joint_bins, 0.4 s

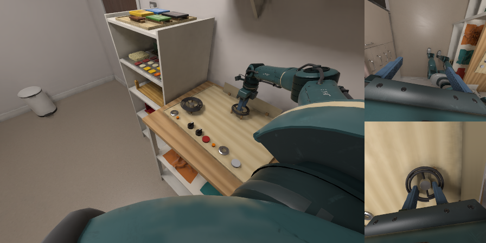R joints 69 69 -91 42 -79 71 -35, 413 -663 61, 0 0 -100, 11 -99 0, 36. L joints -4 133 35 104 139 -101 34, 328 296 493, 0 0 -100, 0 -100 0, 110. Torso joints 495. Base. Head -34 46. Camera 96 -46 565, 58 -39 -72, -56 -83 0

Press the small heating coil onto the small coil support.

119 120 129 117 134 121 122 84 128 128 128 128 128 128 128 255 128 128 128 128 128 128
